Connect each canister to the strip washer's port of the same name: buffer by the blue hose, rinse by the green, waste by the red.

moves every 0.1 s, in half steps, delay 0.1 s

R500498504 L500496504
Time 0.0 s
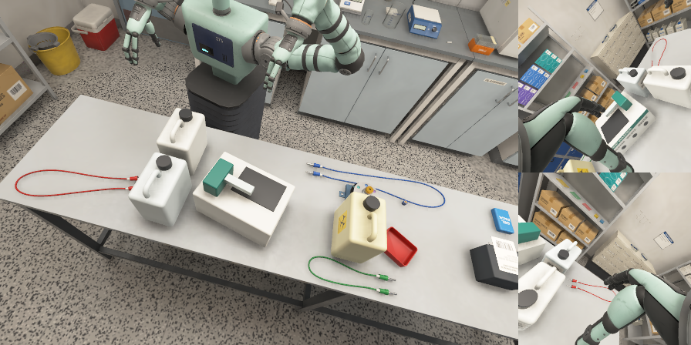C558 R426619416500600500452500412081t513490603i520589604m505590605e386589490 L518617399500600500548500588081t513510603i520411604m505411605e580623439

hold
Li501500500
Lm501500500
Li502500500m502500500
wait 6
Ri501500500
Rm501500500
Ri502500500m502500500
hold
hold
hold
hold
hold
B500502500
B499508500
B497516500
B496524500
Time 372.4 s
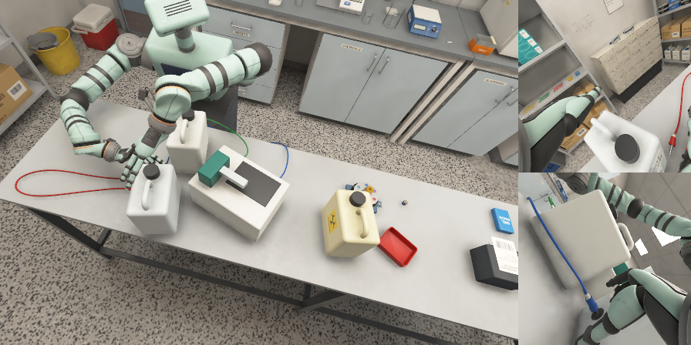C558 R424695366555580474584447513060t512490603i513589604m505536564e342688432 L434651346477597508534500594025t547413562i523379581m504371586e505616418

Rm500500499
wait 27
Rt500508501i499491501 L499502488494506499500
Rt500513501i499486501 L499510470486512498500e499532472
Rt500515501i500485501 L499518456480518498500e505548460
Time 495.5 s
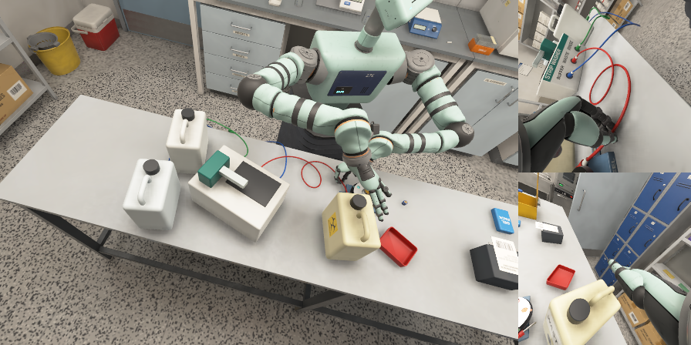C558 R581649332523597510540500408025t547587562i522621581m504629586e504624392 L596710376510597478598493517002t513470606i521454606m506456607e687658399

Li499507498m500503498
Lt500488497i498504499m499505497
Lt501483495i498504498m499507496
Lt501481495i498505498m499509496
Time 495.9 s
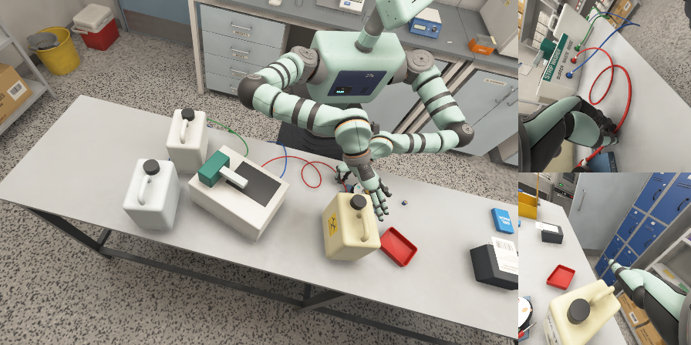C558 R581649332523597510540500408025t547587562i522621581m504629586e504624392 L597710376511597478598493517001t513471606i521457606m506457607e687658399

hold
hold
hold
L500492502m498509495
L498482504
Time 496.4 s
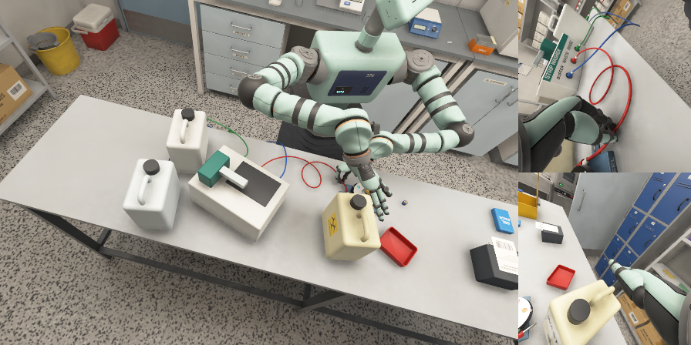C558 R581649332523597510540500408025t547587562i522621581m504629586e504624392 L597710376511597478598493517000t513469606i521456606m507458608e687658399

L495472506t500484495m498508495
L493470505t500488496i498506498m497507496
L487472507t500489497i498505498m498506497
L479478508
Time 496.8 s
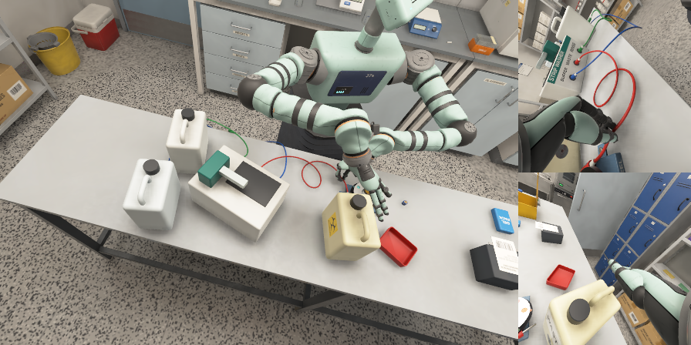C558 R581649332523597510540500408025t547587562i522621581m504629586e503624392 L596705376511597478598493517000t513469606i522455606m507457607e686655399

L469484507
L465488506
L463494506
L463496504498500500500
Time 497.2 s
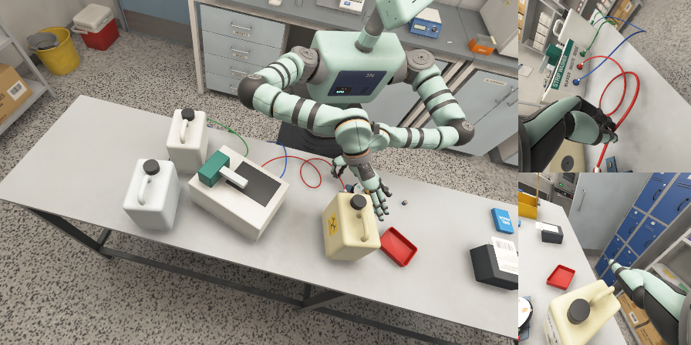C558 R581649332523597510540500408025t547587562i522621581m504629586e504624392 L589702377511597478598493517000t513469606i521455606m507457608e680652396

L466500502
L466502502
L471502503
L482500502
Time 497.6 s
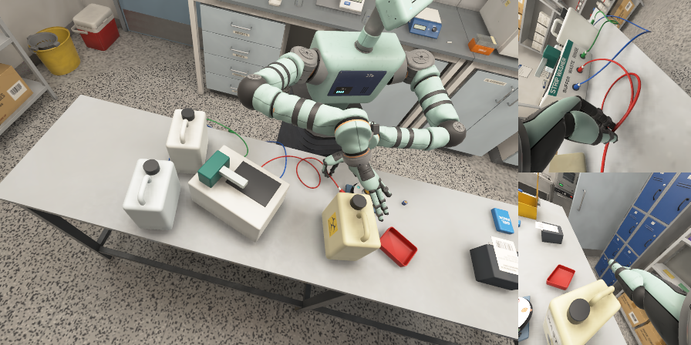C558 R581649332523597510540500408025t547587562i522621581m504629586e504624392 L581703377511597477598493518000t513469606i521455606m507457608e672653395

L492498503
hold
hold
hold
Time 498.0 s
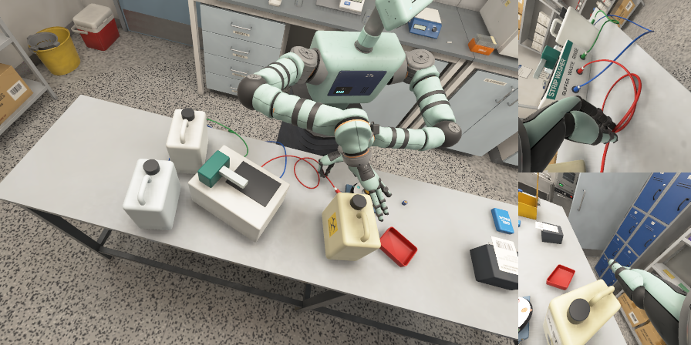C558 R581649332523597510540500408025t547587562i522621581m504629586e504624392 L578703377511597477598493518000t513469606i521455606m507457608e669653394

hold
L492498501
L482500498
L476500497
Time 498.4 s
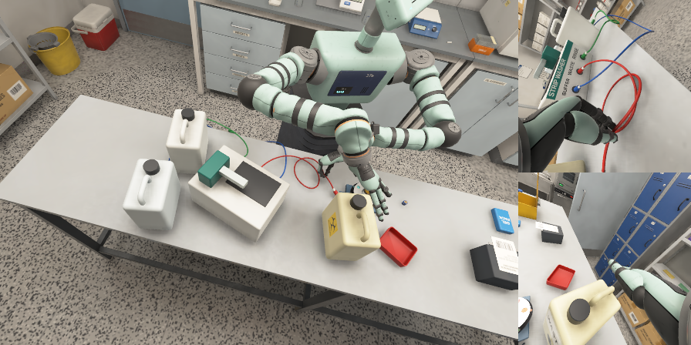C558 R581649332523597510540500408025t547587562i522621581m504629586e504624392 L577703377511597477598493518000t513469606i521455606m507457608e668653394

L474500499
L474500499
L478502499
L484506500
